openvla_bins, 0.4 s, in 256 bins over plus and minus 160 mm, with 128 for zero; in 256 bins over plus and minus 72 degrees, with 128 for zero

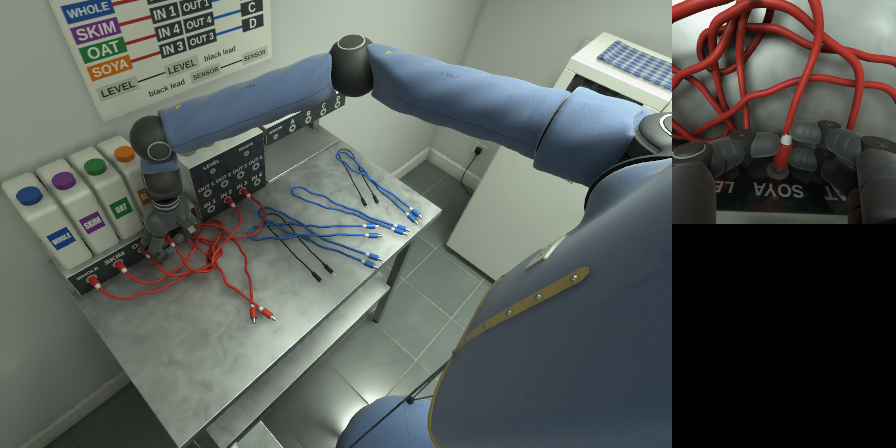R -431 57 1021, -24 59 77, -61 53 -59, 7, tips 0 -15 158, 15 14 160, -15 15 160. Base. Camera 898, 10 -63 -77

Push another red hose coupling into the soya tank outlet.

123 124 131 128 127 128 0 128 128 128 128 128 128 128 128 128 128 128 128
